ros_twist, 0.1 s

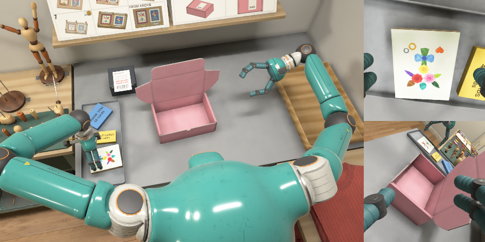R 469 -247 1019, -17 92 -35, 66 37 65, 65, tips 0 -42 146, 12 40 147, -12 41 146. L 373 371 864, -1 1 -100, 100 6 -1, 110, tips 0 64 145, 12 -63 147, -12 -62 147. Base. Camera -192 150 1944, 51 -11 -85, -20 -98 1

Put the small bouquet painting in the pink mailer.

right_twist: {linear: {x: 0.000, y: 0.000, z: 0.000}, angular: {x: 0.00, y: 0.00, z: 0.00}}
right_gripper: {position: 0.066}
right_thumb: {thumb_x: 0.000, thumb_y: 0.000, thumb_z: 0.000}
right_index: {index_x: 0.000, index_y: 0.000, index_z: 0.000}
right_middle: {middle_x: 0.000, middle_y: 0.000, middle_z: 0.000}
left_twist: {linear: {x: -0.002, y: 0.004, z: -0.139}, angular: {x: 0.00, y: 0.00, z: 0.00}}
left_gripper: {position: 0.110}
left_thumb: {thumb_x: 0.000, thumb_y: 0.000, thumb_z: 0.000}
left_index: {index_x: 0.000, index_y: 0.000, index_z: 0.000}
left_middle: {middle_x: 0.000, middle_y: 0.000, middle_z: 0.000}
cmd_vel: {linear: {x: 0.000, y: 0.000}, angular: {z: 0.00}}
